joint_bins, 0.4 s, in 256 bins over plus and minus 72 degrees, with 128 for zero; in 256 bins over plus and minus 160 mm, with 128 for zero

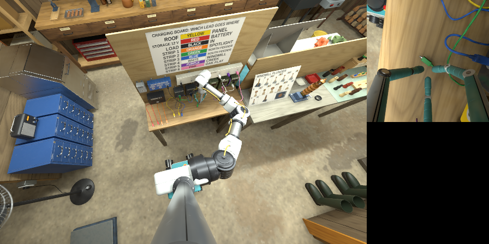R joints 64 46 -63 88 78 -100 53, 595 -309 50, -13 5 -99, 96 -26 -14, 20, tips 0 -16 199, 14 9 199, -14 8 199. Torso joints 428. Base. Camera 40 -23 1048, 36 -9 -93, -24 -97 0

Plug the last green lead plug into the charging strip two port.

128 127 128 127 128 128 130 29 128 128 128 128 128 128 128 128 128 128 128 128 128
